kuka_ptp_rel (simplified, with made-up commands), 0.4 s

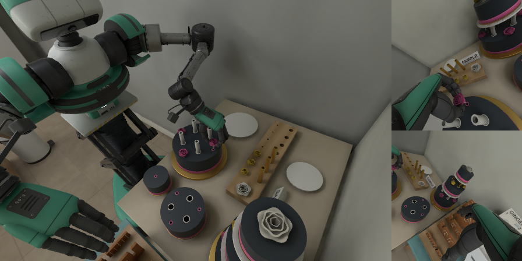R joints 57 60 -19 108 74 -90 6, 519 -294 314, 1 0 -100, 91 41 1, 96, tips 15 -12 123, 21 106 124, 4 106 125, -13 107 122, -28 104 102. L joints 91 45 -91 116 45 -85 90, 517 124 149, 0 0 -100, -96 -28 0, 26, tips 15 -26 124, 24 -66 125, 6 -66 126, -10 -42 56, -22 -41 51. Torso joints 222. Base. Camera 796 -237 678, -49 50 -71, 78 62 -11

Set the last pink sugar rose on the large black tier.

R: PTP_REL {A1 0.06, A2 -0.03, A3 -0.02, A4 -0.04, A5 -0.01, A6 -0.03, A7 -0.01}
L: PTP_REL {A1 -0.99, A2 0.22, A3 -2.34, A4 0.40, A5 -2.89, A6 2.39, A7 0.45}
L: GRIP(10.2)
L: SET_thumb({thumb_x 0.0, thumb_y -3.1, thumb_z -0.5})
L: SET_middle({middle_x 0.1, middle_y 1.3, middle_z -0.9})
